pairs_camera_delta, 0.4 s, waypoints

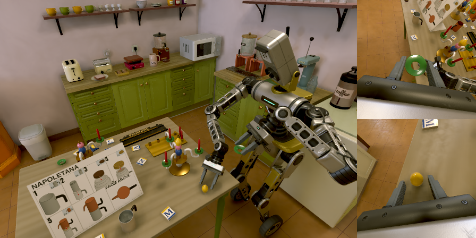R 149 345 1063, -39 91 -11, -82 -29 49, 53. L 263 120 845, -69 67 28, -19 -53 82, 48. Base. Camera 914, -3 -84 -55

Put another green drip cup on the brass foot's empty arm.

R: position x=-10 y=+22 z=-3 rotation rx=-0.1 ry=-0.1 rz=+0.1 | L: position x=+0 y=+0 z=+0 grip=-8
